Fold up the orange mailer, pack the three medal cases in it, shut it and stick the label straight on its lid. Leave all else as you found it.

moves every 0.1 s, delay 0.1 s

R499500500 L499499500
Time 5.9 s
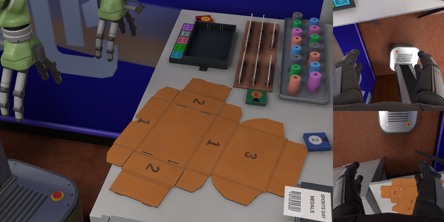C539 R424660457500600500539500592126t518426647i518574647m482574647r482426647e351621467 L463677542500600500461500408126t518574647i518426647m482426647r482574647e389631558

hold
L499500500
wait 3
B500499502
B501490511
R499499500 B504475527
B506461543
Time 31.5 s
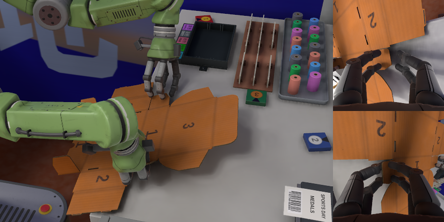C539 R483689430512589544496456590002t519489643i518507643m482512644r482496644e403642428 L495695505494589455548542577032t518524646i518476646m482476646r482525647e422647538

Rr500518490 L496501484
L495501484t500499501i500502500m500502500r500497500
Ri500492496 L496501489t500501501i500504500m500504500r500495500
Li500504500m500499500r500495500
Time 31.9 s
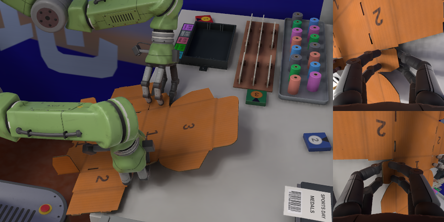C539 R483690430512589544496456590002t519489643i518507643m482511644r482496644e403642428 L494695499494589455548542577031t518523646i518476646m482476646r482523647e421648536

Rm500493497r500518489 L499500499i500504500r500495500
L499500500i500504500r500495500
L498498500i500504500r500495500
L498497501i500504500r500495500
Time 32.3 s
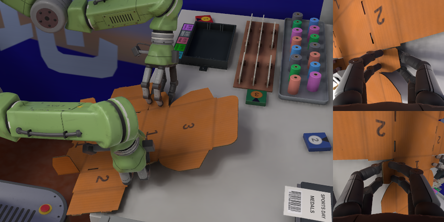C539 R483689430512589544496456590002t519489643i518507643m482512644r482496644e403642428 L494695499494589455548542577026t518523647i518481646m482475646r482517647e421648536

Rt500501500 L498495502500499500500t500501500i500504500r500495500
L498494502500498501500i500504500r500495500
L498494501500498501500i500504500r500495499
L498493500500498501500i500504500r500494500
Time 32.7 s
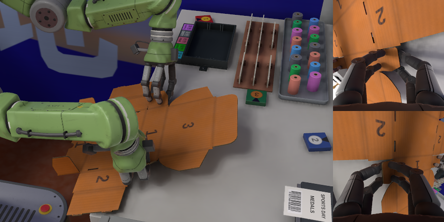C539 R483689430512589544496456590002t519489644i518507643m482512644r482496644e403642428 L493694499494589455546542578023t518525647i518486646m482475646r482512647e421648536

Ri500492497m500492497 L497493499500498501500i500504500r500499500
L497494499500498501500i500504500
Rt500502499 L498495499500497502500i500505500
L498496499i500505500
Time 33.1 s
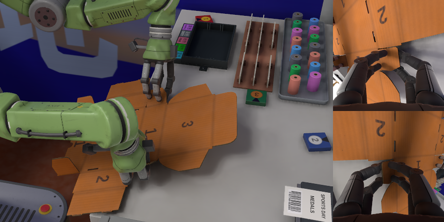C539 R483689430512589544496456590002t519489644i518507643m482512644r482496644e403642428 L493691499494589455543543580019t518525647i518490647m482475646r482511647e420647536

L499498500500499501500i500505500
L499499500500499500500t500494498i500505497m500507498r500491496
Rr500518489 Lt500489496i500512493m500514496r500483492
Lt500485495i500518489m500519493r500478489
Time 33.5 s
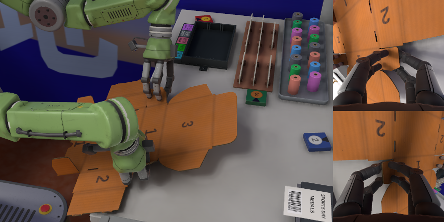C539 R483689430512589544496456590002t519489644i518507643m482512644r482496644e403642428 L493691499494589455540544580014t518522646i518493647m482478645r482510647e420647536

Lt500490497i500520489m500514495
Lt500496500i500521489m500507498
L499499502t500499500r500481490
Li500522488
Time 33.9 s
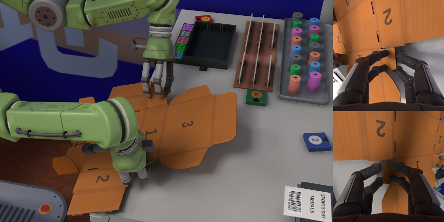C539 R483689430512589544496456590002t519489644i518507643m482512644r482496644e403642428 L492691498494589455540544580005t518514644i518493646m482491641r482507646e420647536

Rm500491496 Li500520489
hold
Li500521489
Rr500517490
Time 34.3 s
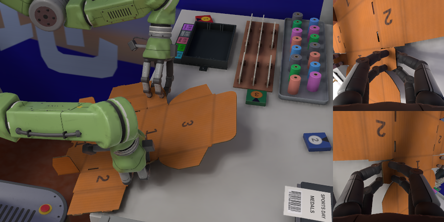C539 R483689431512589545495456590002t519489644i518507643m482513643r482497644e403642428 L492691499494589454540544580005t518515644i518494646m482491642r482507646e420647536

R500502500499501502500 L502501500502500501500
R502505501499503506500m500490497 L508504499504498505500i500520489m500504498
R504508502499504509500 L512507498505497508500
R505509502499505511500 L514508497505497509500
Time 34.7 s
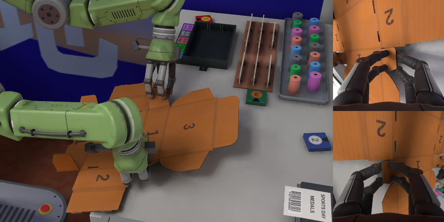C539 R484691431508589544501456590002t519489644i518507643m482513643r482497644e405641428 L494692498490590457536544583004t518515644i518495645m482491642r482507646e423645535

R505509502499505511500 L513508496505497508500i500516491m500505498
R504508502498504510500 L513507496505497508500t500494498i500516492m500504499r500482491
R503503504496506509500t500501499i500496498m500496498r500509495 L509506497505497506500i500515493
R503497508492509508500t500500501i500500501m500501500r500501500 Le510498495
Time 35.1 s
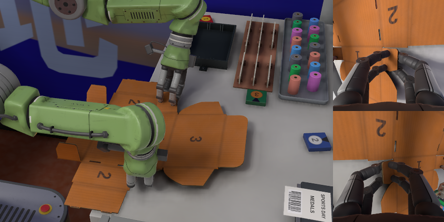C539 R486694431497591542514459590002t519489644i518506643m482512643r482496644e413636427 L500695497478590462526543587004t518516644i518496644m482490642r482507646e436636532

R503492513491508504500t500499500i500501501m500502500r500499500
R502488517492504498500t500499500i500503501
R502488519494501495500t500498499i500503500m500503500r500499499
R502490521497500495500t500497500i500504500m500503500r500499499
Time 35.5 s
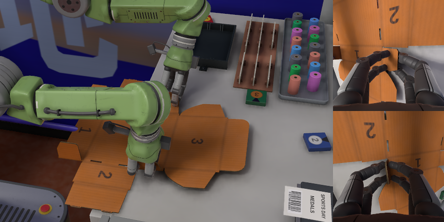C539 R487691436497595532524470592004t519488644i518508644m482514643r482493645e414635431 L501695497477590463524542588004t518516644i518496644m482491642r482507646e439634531

R503494521500500495500t500493501i500510501m500507501r500489500
R503498521502500495500t500493502i500512502m500507502r500485500
R503501520504500495500t500494502i500511502m500505502r500486500
R503505519506500495500t500496502i500506502m500503502r500490501
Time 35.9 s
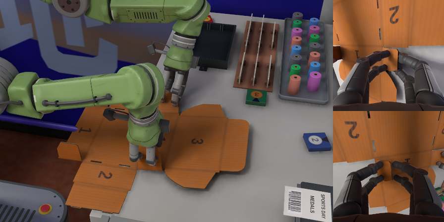C539 R489689445504595532522468592022t519481645i518518645m482520645r482478645e411638436 L501695497477590463524542588004t518516644i518496644m482491642r482507646e439634531

R502511516507500496500r500495501
R502516512507500497500m500501501
R501515507505500499500r500501500 L498499497503498499500t500495498i500512495m500502499r500485492
R499509503503500500500r500501501 L498494492509493499500t500501500i500500499m500494502r500496496e496504490
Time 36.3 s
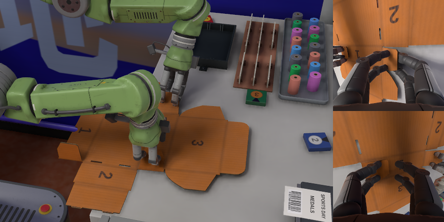C539 R491694451509591540520459589029t519477647i518523646m482523646r482472645e409642437 L501695497477590464524541588003t518515644i518496644m482493641r482509647e439634531

Rt500499500r500501502 L498489487510492497500t500507502i500486502m500486505r500508498
Rr500502502 L496486485507496494500t500509503i500480503m500485505r500513499
Rt500497501 L495487483503499493500i500481503r500514500
Rr500500502 L494491482501500494500i500490501r500509500
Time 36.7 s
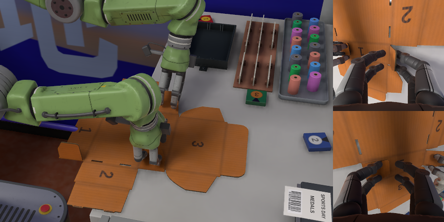C539 R491695451510591541520458588027t519480646i518523646m482523647r482476646e409643437 L500691492484595473518530594023t518522646i518483646m482480646r482521647e436636527

R498504502t500496501r500500502 L494494480498501495500i500497500
Rt500495501 L494498480496500496500
L494502481494500497500r500499499
Rt499495502r500499502 L495505482493500498500t500497499i500501500m500501500
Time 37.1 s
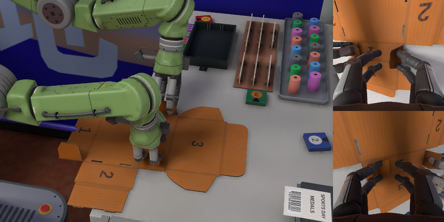C539 R491694451510591541520458588028t519479646i518523646m482523647r482477646e409643437 L498689483491595470520531593031t518524647i518477646m482477646r482527647e431639524

L495508484493500499500t500494498i500507498m500507498r500492498
L496510487493500501500t500493498i500509498m500510497r500489498
L498509492494500501500t500502501i500498501m500498501r500497501
Rt500495501r500498501 Li500495502m500494502
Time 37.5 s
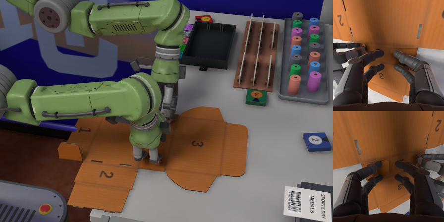C539 R491694451510591541520458588028t518478646i518523646m482523647r482478647e409643437 L496693476491592461520540589019t518518645i518483645m482484645r482520645e428642524

R497495496499499500500 L501493505500500500500
R495477488496499501500t500494502e501496497 L502478515504500499500
R493459486496500501500t500493501i500504500m500503500r500496500e504493497 L499464516505500499500t500505500i500496500m500496500r500504500
R490452494t500498500r500497499e502490498 L492457510t500503500e502491501
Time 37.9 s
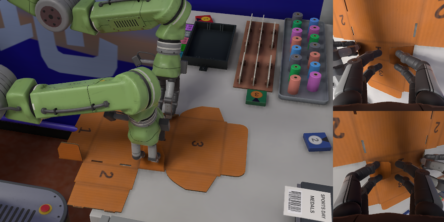C539 R490688448508592538520461590034t518473648i518523647m482523647r482476648e409642437 L497688480492592462520538590030t518523647i518478647m482477647r482522647e428641525

R480462496t500502499i500503500e502494499 L483463512e494497505
R467478490 L474479523499500500500
R458491483502500500500 L469491533498500501500
R455498478504500500500 L468499538496501502500
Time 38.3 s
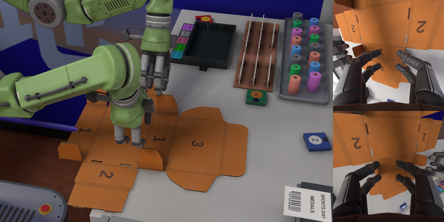C539 R480676445509592538520461590037t518473647i518526647m482526647r482474647e405642436 L490675487493592463520538590036t518526647i518474647m482474647r482526647e424640528

R457502475505499500500 L472503541495501502500
R460506472506499499500 L476506543494500502500
R462507470506500499500 L478507544494500502500
R462507468506500500500 L479508544495500502500
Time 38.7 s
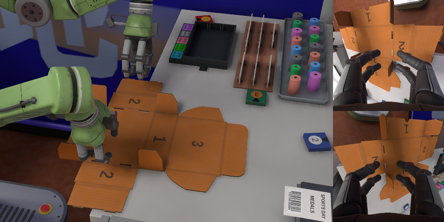C539 R462677434511589545519454587037t518474647i518526647m482526647r482474647e390647432 L478676505492589455520546587036t518526647i518474647m482474647r482526647e412644537

R464510467505500500500 L481511543495501502500
R469515467505500499500 L486516542495501502500
R480524468506500499500 L496524538495500502500
R496532470506499500500e504499485 L508532530495500502500
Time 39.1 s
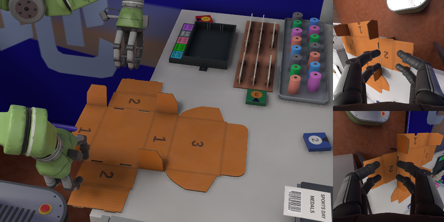C539 R449682420512584552518446582037t518474647i518526647m482526647r482474647e379647429 L472682523489585448519553583036t518526647i518474647m482474647r482526647e404645544

R504529477504499500500 L513529519496500501500
R504514489 L508515508
Le501482500
hold
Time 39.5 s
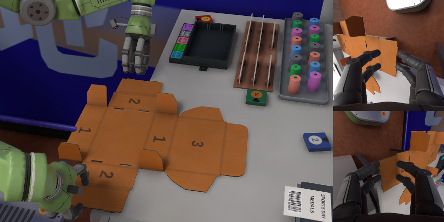C539 R450692413512581557518442579037t518474647i518526647m482526647r482474647e381648424 L476692529488582444518557580036t518526647i518474647m482474647r482526647e408649548

L497498500500500500500
L499499500
hold
hold
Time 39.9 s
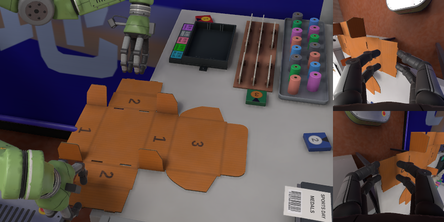C539 R449691413512582556518442580037t518474647i518526647m482526647r482474647e381648424 L475691529488582444518557580036t518526647i518474647m482474647r482526647e408649548

hold
R502499498500498500500 L496518499500498500500
R505503497500496500500 L493534496500496500500t500497500i500503500m500503500r500497500
R505519498 L492527487t500494500i500505500m500505500r500495500
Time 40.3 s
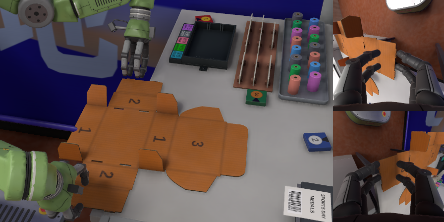C539 R450691412511582557516442580037t518474647i518526647m482526647r482474647e382647424 L474696529488582444516557580036t518526647i518474647m482474647r482526647e407651548

R502533502t500504500i500497500m500497500r500504500 L494509478500498499500i500505500m500505500r500495500
R501525512t500506500i500495500m500495500r500506500 L495500480t500494500i500505500m500505500r500495500
R502508522t500506500i500495500m500495500 L496497487t500499500i500502500m500505500r500495500
R502499521499500499500t500506500i500495500m500495500r500506500 L497498495500500500500i500499500m500501500r500495500
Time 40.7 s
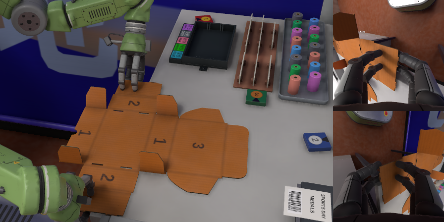C539 R452701415510582557515442580029t518478647i518523647m482523647r482478647e383650424 L473701521490582444515557581024t518520647i518479647m482480647r482520647e403655545

R500498515t500501499i500495500m500501500r500506499 L499498499m500499500r500495500
R500499507i500495500r500506499 L500497500i500499500r500495500
Ri500495500m500504501r500506500 L500494499r500495500
R500497500i500501500 L499492499r500495500
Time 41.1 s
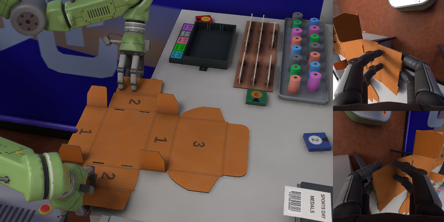C539 R452701421510582557515443581023t518479646i518518647m482522646r482484646e381652427 L472700520490582444515557581026t518521647i518478647m482480647r482514647e402655545

R499494500i500498499m500499500r500501500 L499489498r500495500
R499491501t500512496i500482492m500481493r500516492 L498485496r500495500
R499489502t500524489i500466482m500466483r500531481 L497483494501500500500t500493498i500509498m500509498r500492497
R500485504t500529484i500460474m500460475r500538473 L498482492507501499500t500481492i500526489m500526489r500477487
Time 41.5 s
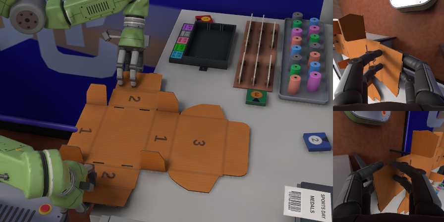C539 R453698421510582556515443581008t518486644i518510644m482512643r482492644e382652427 L472695519490582444515557581025t518520647i518479647m482480647r482509647e402654545

R501482507499500500500t500519489i500469479m500470481r500533477 L499481491513501498500t500472485i500538478m500539477r500465474
R500482509493500501500t500517491r500531479 L499481489515501497500t500476486i500534478m500537475r500465472
R499482510487500502500t500516491m500472482 L498483488516502497500t500483490i500530480m500533478
R499482512485501503500 L498484487516502497500t500485491m500532479r500466475
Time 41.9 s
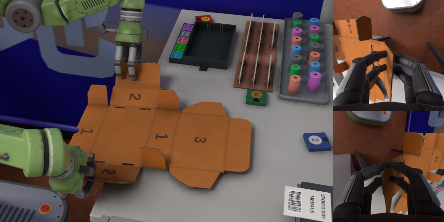C539 R453691423509586551516448584000t518492642i518505642m482508641r482495642e381650429 L472687515493591460517540590000t518505641i518492642m482491643r482503643e402651541

R499482514484501504500e500497507 L497485485516501497500e501486487
R500484515483500504500 L496483479514502497500
R501485517484500503500 L495482472512502497500
R502483523486501502500 L494486467511502497500
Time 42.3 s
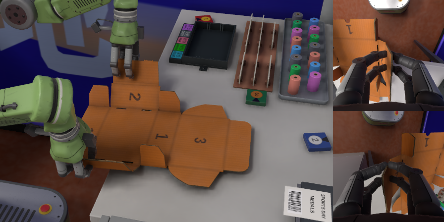C539 R453684429506596529519471594000t518492641i518506642m482507641r482495642e380648435 L471681508496598482520519596000t518505641i518492642m482491643r482504643e402645536

R503482529488501502500 L493490468510502497500
R504486533489500503500 L494494480506502498500
R505491535490500503500 L497498492t500487493i500531480
R505497532492500502500 L497502490501501500500
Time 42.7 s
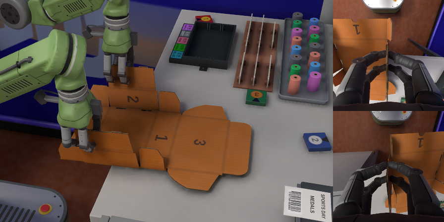C539 R455678440502599510522489597000t518493641i518506642m482507642r482495642e381644441 L469677497499600494521506598000t518504640i518491642m482492643r482504643e403642529

R505503527494499501500 L495505482503501499500
R504508523496499501500t500515492i500469478m500472481 L494508478504501499500i500532478
R503509519497499500500 L494509479504501499500
R502505512 L495506487
